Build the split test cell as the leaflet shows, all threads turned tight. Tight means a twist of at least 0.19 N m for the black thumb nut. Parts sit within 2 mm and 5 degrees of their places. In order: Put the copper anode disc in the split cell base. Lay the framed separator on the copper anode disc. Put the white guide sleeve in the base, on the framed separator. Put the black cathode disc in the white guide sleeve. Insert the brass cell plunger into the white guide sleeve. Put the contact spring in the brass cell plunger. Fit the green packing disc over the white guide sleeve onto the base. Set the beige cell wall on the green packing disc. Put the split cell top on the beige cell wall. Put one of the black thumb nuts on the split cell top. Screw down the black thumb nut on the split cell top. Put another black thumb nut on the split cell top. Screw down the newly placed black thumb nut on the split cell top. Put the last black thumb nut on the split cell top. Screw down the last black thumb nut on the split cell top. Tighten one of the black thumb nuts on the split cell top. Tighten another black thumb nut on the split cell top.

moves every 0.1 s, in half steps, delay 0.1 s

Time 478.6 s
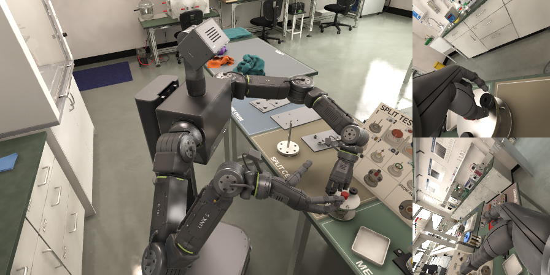C537 R555610351592495540540527412081t513490603i518589604m503590605r489590602l476588586e460663340 L598688413499600499557501582017t508481605i517441606m506462558r492465552l482466547e585632498

Lt506494499i496507499
Lt502486497i501514497
Lt501483496i502516496
Lt497485496
hold
Lt497485496i503514495
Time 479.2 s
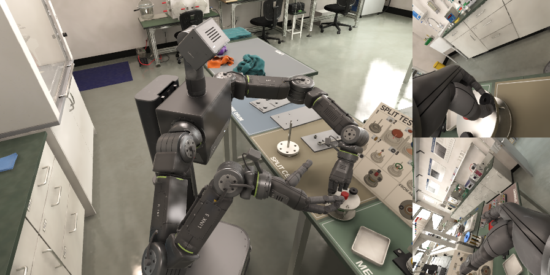C537 R555610351592495540540527412081t513490603i518589604m503590605r489590602l476588586e460663340 L598688413499600499557501582012t512479605i513445605m506462558r492465552l482466547e585632498

L500498502t497484496i504514495
Lt497483496i504515495
Lt498482497i503515496
Lt499481497
Li500515495
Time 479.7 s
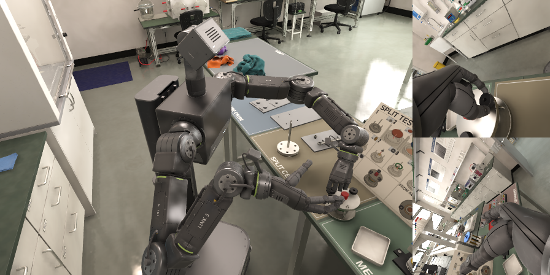C537 R555610352592495540540527412081t513490603i518589604m503590605r489590602l476588586e460663340 L598688413499600499557501582009t505476605i521448606m506462558r492465552l482466547e585632498

Lt502482497i498515495
Lt495497500i503501500
Lt494501500i503498500
Lt496502500i502497500
Lt502505500i498494500
